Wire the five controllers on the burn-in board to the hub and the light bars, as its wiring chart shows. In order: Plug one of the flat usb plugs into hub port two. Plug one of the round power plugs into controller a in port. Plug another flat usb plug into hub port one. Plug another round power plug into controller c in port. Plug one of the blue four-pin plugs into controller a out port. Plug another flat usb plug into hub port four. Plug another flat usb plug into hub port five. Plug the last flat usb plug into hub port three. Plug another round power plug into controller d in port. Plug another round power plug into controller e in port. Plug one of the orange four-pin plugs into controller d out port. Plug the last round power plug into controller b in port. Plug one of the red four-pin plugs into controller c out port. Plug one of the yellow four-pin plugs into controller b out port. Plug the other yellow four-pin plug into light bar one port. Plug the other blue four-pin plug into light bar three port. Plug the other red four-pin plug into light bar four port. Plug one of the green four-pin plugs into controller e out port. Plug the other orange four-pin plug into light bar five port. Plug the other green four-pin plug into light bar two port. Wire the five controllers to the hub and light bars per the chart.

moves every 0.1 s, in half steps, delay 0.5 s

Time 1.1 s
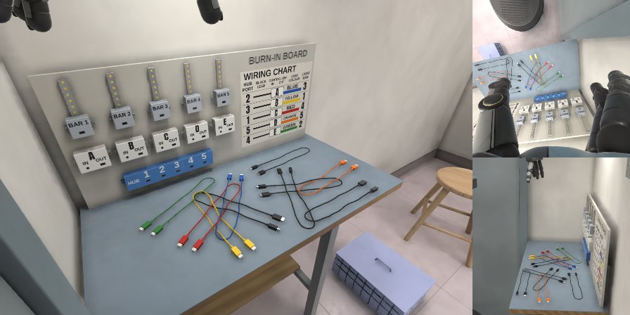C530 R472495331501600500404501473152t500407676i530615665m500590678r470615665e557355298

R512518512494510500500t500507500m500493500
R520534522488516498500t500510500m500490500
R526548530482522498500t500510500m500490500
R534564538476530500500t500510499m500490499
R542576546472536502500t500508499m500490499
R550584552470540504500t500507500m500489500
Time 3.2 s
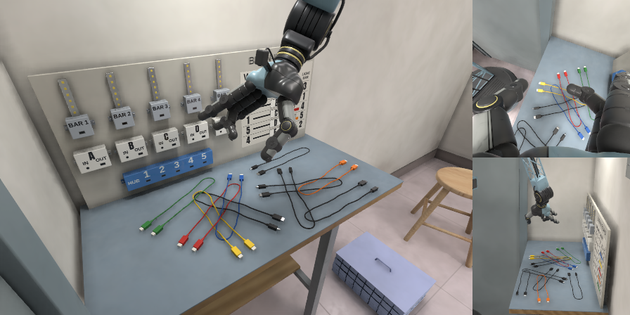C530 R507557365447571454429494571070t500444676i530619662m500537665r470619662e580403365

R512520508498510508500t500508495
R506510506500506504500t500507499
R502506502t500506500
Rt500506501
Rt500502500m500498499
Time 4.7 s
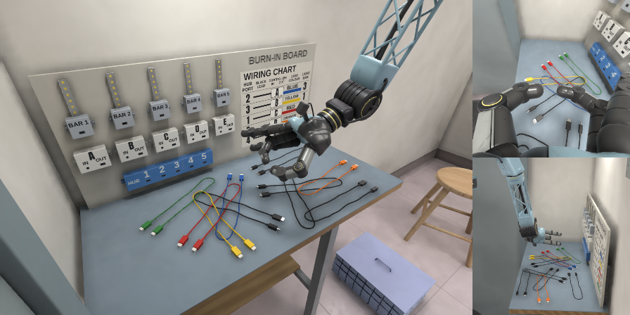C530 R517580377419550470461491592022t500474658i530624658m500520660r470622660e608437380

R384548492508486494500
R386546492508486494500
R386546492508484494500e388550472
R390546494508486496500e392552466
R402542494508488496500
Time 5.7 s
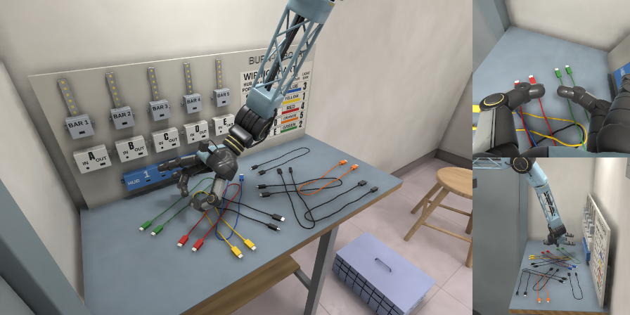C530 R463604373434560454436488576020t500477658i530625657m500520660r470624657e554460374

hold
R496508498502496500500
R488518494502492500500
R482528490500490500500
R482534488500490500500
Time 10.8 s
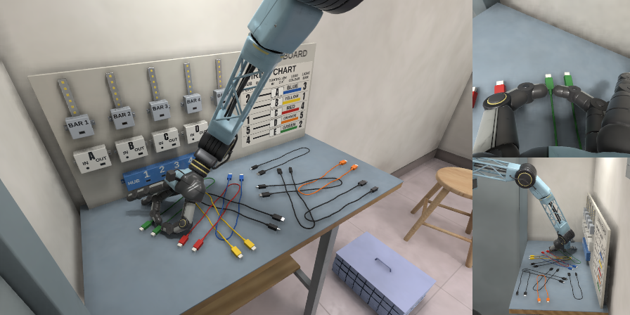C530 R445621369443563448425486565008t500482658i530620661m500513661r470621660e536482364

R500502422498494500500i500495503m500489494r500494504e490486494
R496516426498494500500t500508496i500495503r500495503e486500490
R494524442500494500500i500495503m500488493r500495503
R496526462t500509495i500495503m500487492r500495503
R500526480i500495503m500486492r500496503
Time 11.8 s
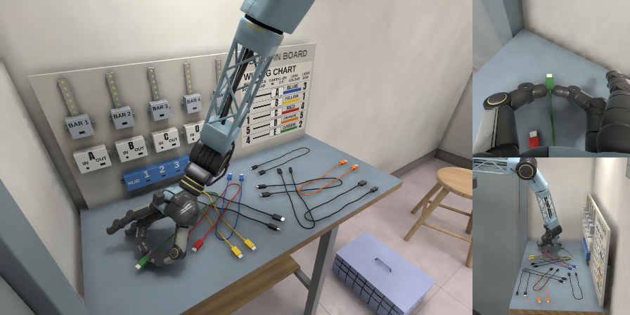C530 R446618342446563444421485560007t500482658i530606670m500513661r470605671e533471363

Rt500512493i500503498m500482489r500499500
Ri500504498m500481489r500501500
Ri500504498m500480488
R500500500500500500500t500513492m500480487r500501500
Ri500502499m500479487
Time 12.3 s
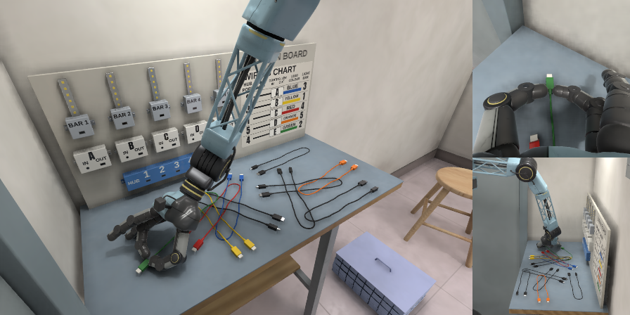C530 R446620342445563445421483560007t500482658i530601673m500513661r470604671e534473364

hold
Rt500514491m500478485
Rt500509495m500486492
Rt500502499m500497499
Rt500499500i500499500m500501500
hold
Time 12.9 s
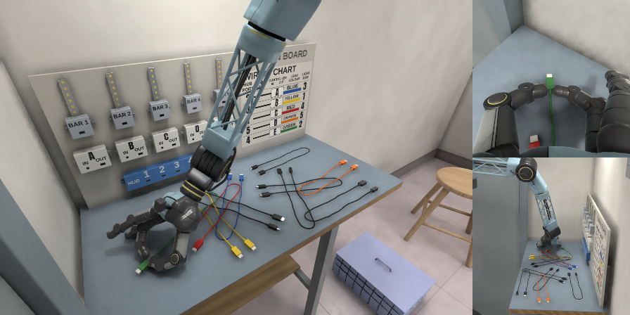C530 R446620342445563446422482560007t500482659i530605671m500513661r470606671e534473364

Rt500498500m500502500
Rt500498500m500502500
Rt500495500i500501500m500504500
Rt500497500m500504500
hold
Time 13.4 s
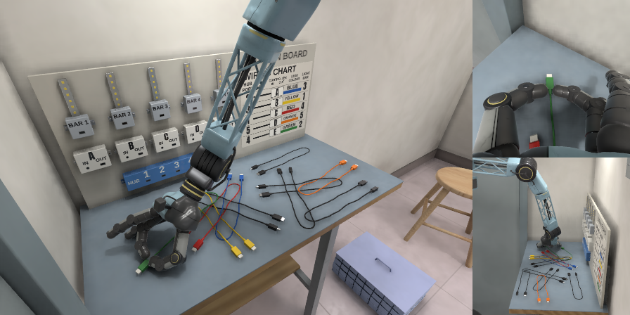C530 R446620342445563445421483559007t500482659i530606670m500513661r470606671e534473364

hold
R500498500t500499500i500502499m500502500r500502499
R502490502498500496500t500496500i500510493m500505499r500507496
R502480508496502496500t500497500i500514491r500511493
R502468522496508498500i500514490r500513490
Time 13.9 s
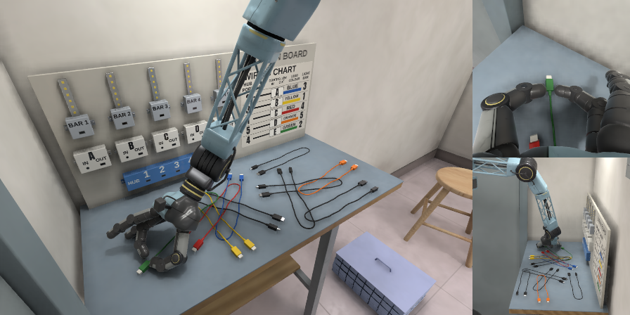C530 R446620342445563445421483559015t500478658i530606670m500516661r470606671e534473364

R504464544498516500500i500509493r500508493
R504466572500526500500i500505496r500507494
R500476590500534500500i500502498r500505496e544486526
R490486602500538500500i500504497r500504497
R484492594500536500500i500503497
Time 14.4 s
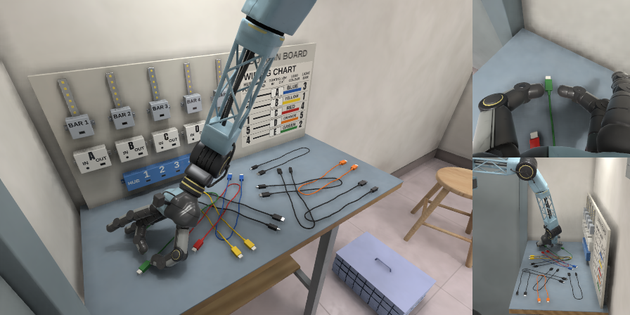C530 R446617343445563445422485561023t500476658i530617663m500522660r470615665e534471364

R482496576500530502500i500502498
R486500554500520502500
R490500530502512500500
R494498512502506500500
hold
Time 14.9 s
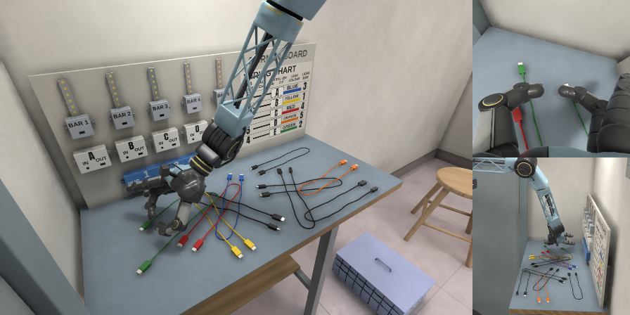C530 R444611365433563462442486580025t500475658i530623658m500523660r470624657e543466369

hold
R494508500500498500500
R488516496500492500500
R482524492500488500500
R476528492500486500500
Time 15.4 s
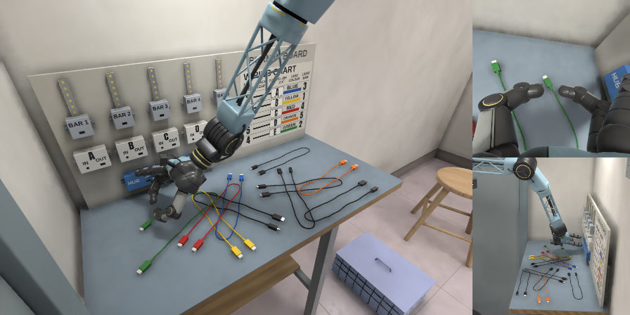C530 R441610375428563471453486587025t500475658i530625657m500523660r470625657e547468371

R478530492500488500500
R480526494500490500500
R490522496502494500500
R494516498
R498514498
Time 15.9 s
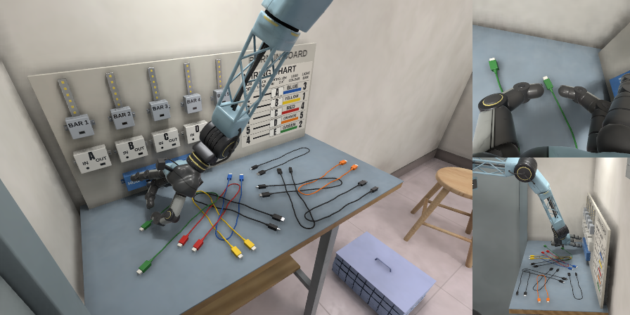C530 R439614374430563466447486584025t500475658i530625657m500523660r470625657e543472369

R496510500
hold
R500502498
hold
R500502500
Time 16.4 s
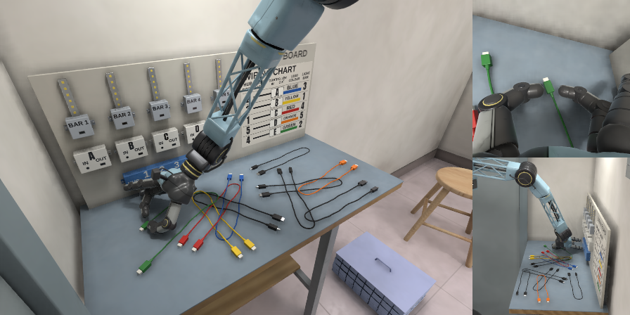C530 R435620373432563462442485580025t500475658i530625657m500523660r470625657e537480365

R500502500
hold
Rt500501500m500498500
Rt500505500m500495500
Rm500495500
Rm500495500
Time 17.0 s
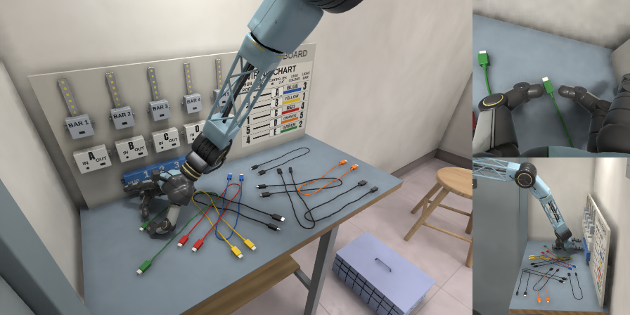C530 R435621373432563462442485580024t500475658i530625657m500523660r470625657e536482364

Rt500504500m500495500
Rm500495500
Rt500504500m500495500
Rt500502498i500499501m500495497
Ri500496503r500498502
R500494498t500503498i500495504m500494497r500497502
R500486496i500495504m500495499r500497503e496484500
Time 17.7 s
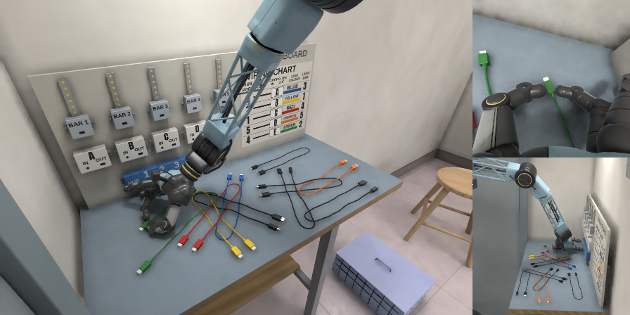C530 R435621373432563462442486580014t500480658i530625657m500517660r470625657e536482364

R500472488500498502500i500496504m500495498r500497502e494470500
R500462474500496500500t500505498i500494505m500494498r500494505e496460504
R498464452500492500500i500494505m500493497r500494505
R496474432500490500500t500506497i500497502m500492496r500492506
R494494420498488500500t500506497i500497502m500491495r500495504
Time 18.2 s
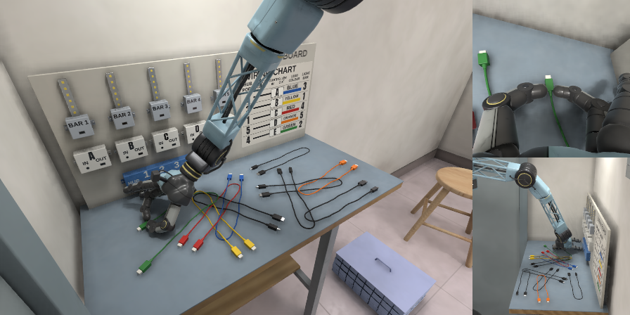C530 R435621372432563462442485580009t500481658i530621660m500513659r470623659e537481365

R492512420498488498500t500507497m500490495r500496503
R492524434500490498500t500507496i500496503m500489494r500497502
R494528456500492500500t500508496i500495503m500488494r500498501
R498528478i500495503m500487493r500498501
R500522492t500509495i500496502r500496502e490520492
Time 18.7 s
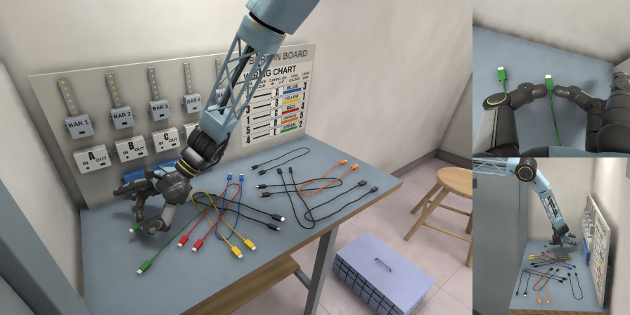C530 R434614363434563460438485577008t500482658i530615665m500513660r470616665e536472365

R500512498i500495503m500486492r500495503
R502510498i500495503m500485491r500494503
Rt500510494m500484491
Ri500499500m500483490r500495503
Ri500501499r500497502
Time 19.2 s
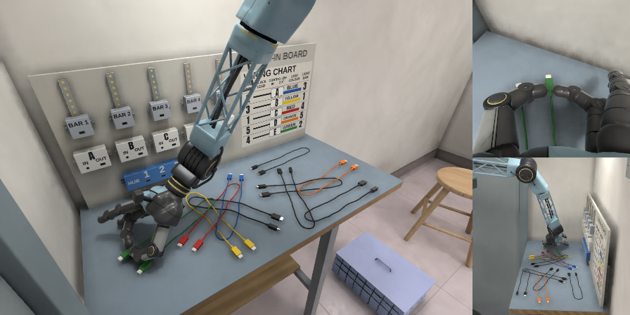C530 R433619348437563454432486572008t500482658i530609669m500513660r470610668e532476362

Rt500511493i500503498m500482489r500498502
Ri500504498m500481489r500498501
Rt500512493m500481488r500498501
Rt500512492m500480487
R502508498
Rt500513492i500499500m500479487
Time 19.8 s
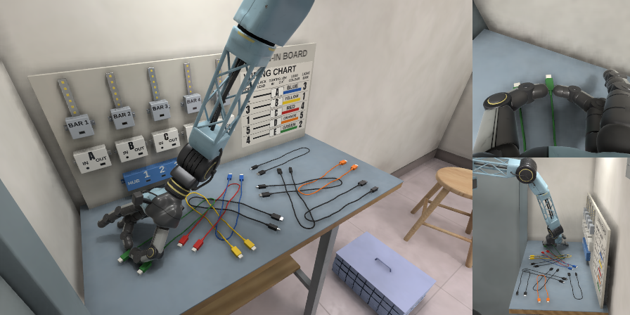C530 R433620348438563454433486572008t500482658i530604672m500513661r470609669e531476362

Ri500499501m500478486r500497502
Rt500514491i500499501m500477485
hold
Rt500515490i500498501m500476484r500496503
hold
Rt500516490m500475483r500495503
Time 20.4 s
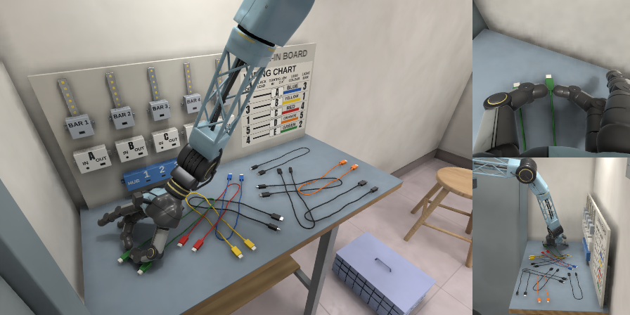C530 R433620348438563454432485572008t500482658i530607670m500513661r470609668e531476362

Rt500516489i500498501m500474482
hold
R500500500500500500500t500517488i500498501m500473481r500494503
hold
Rt500518488i500498501m500472480r500493504
hold
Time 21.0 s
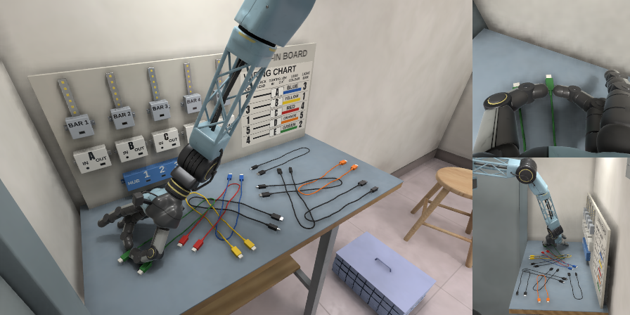C530 R433620348437563455433485572007t500483659i530605671m500513661r470609669e531476362

R500500500500500500500t500519487i500497501m500471479r500494504
hold
Rt500520486i500498501m500470478r500494503
hold
Rt500516490i500499501m500475484r500497502
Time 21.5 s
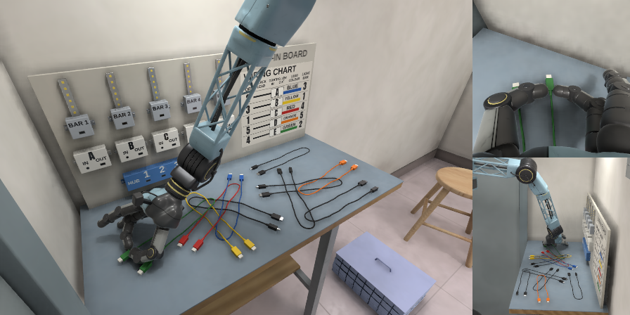C530 R432620348437563455433484572007t500482659i530602673m500513661r470606670e532476362

Rt500506497m500491496r500500501
Rt500499500i500500499m500500501r500501500
Rm500501500
Rt500498500i500501499r500501499
Rm500502499
Rt500496500m500504500r500499500
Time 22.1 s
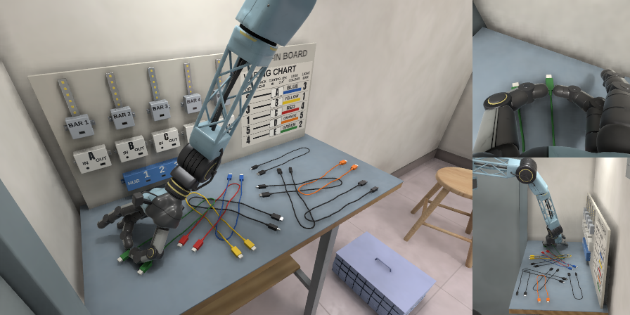C530 R432620348437564456433483572007t500482659i530599674m500513661r470604672e532476362

Rt500494500m500505500
Rt500494500
Rt500495500m500502500
Rt500496500i500501500m500501500r500500501
R504494500498500500500t500495499i500511494m500503499r500506496
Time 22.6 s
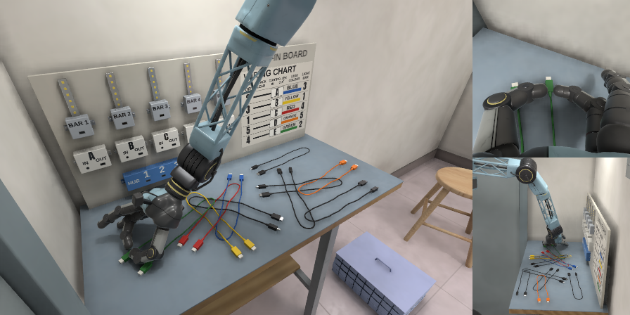C530 R432620348437564456433484572010t500481659i530600673m500514661r470606671e532476362

R508486500496500498500t500497499i500515491r500513491
R520472508498502498500t500500499i500516490r500515489
R534462518500506498500t500503500i500513491r500513490
R560460534500510498500t500504500i500510492r500508494
R580464546500512498500i500507494
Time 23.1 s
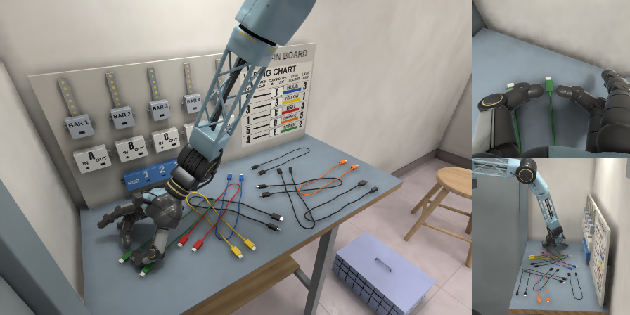C530 R432620348437564455433484572021t500475658i530601673m500519661r470606671e532476362

R596470556500514498500r500502498e586456542
R606472560500516498500e588456538
R608472564500518496500r500502498
R608474564500518496500r500504496
R608476562500516496500r500504496
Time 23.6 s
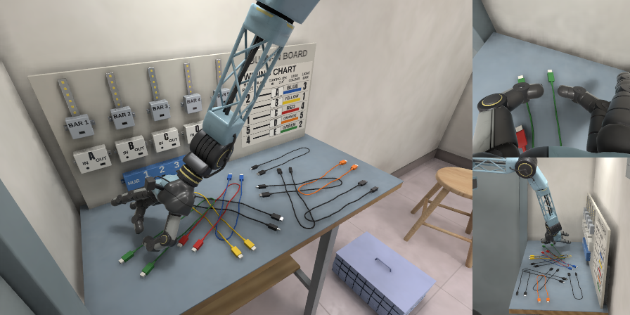C530 R440613352436564458436485575023t500475658i530620661m500521660r470623659e539467367

R606474562500516496500e588462518
R606476562502518496500r500504496e582460512
R606484562502518496500e578466508
R608496560500516496500e580484508
R606508560500516496500e574494506
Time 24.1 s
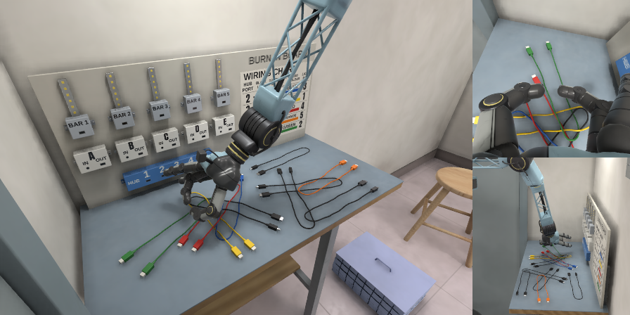C530 R470604370431566470450486585022t500476658i530624657m500521660r470622660e565455378

R602518558500518496500e566500504
R594522554500516496500
R578520546500512498500
R558516534500510498500
R534510520
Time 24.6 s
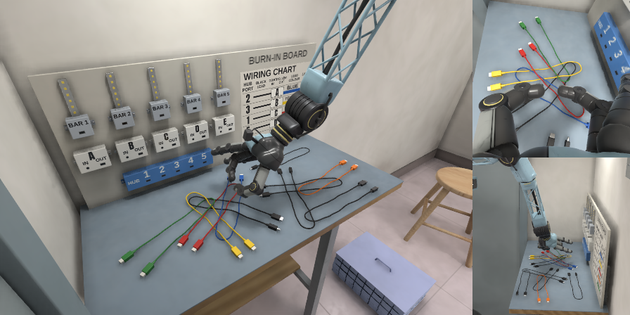C530 R499600387430569483464487592022t500476658i530624657m500521660r470622660e589447381

R514504508
hold
R500500502500502500500
hold
R500500500
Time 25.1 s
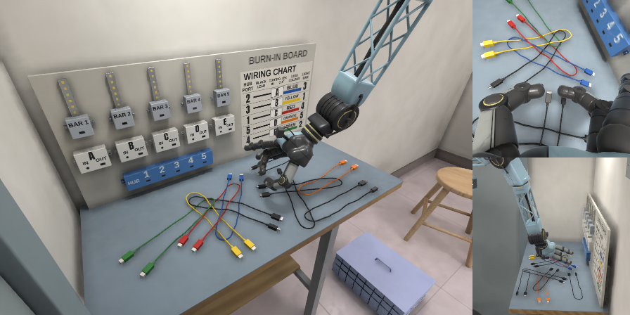C530 R520605399430571491475487596022t500476658i530624657m500521660r470622660e603448382

R500500502t500498500m500502500
R506502518500502502500
R510506538500504504500
R518510564500506506500
R522514586500510508500
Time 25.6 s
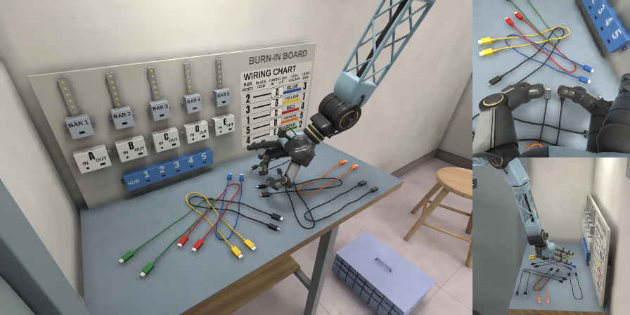C530 R520606400430571492476487596022t500476658i530624657m500521660r470622660e605449382

R526516598500512510500e504546504
R526516598502512510500
R520512580502510508500
R516510558502508506500
R508504534
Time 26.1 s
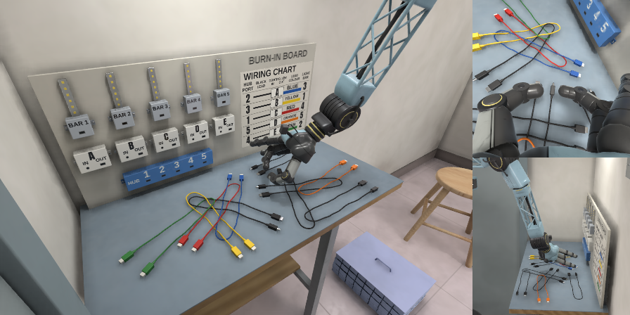C530 R523607411428569494480487597025t500475658i530624657m500523660r470622660e605452383

R504502516500502502500
R500500506500502502500
hold
hold
hold
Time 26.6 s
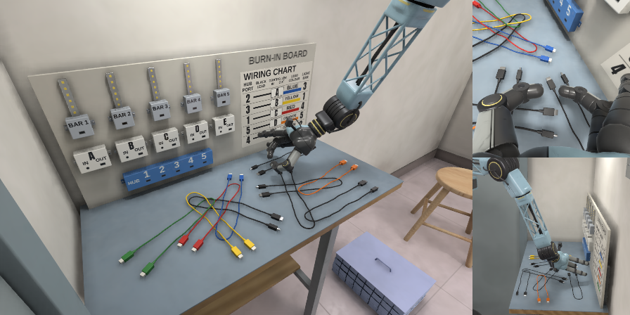C530 R528610432423563500489486598025t500474658i530624657m500523660r470622660e606463383

R492508500500496500500
R486520500500492500500
R478532500500488500500
R476536500502488500500
R480530500502490500500
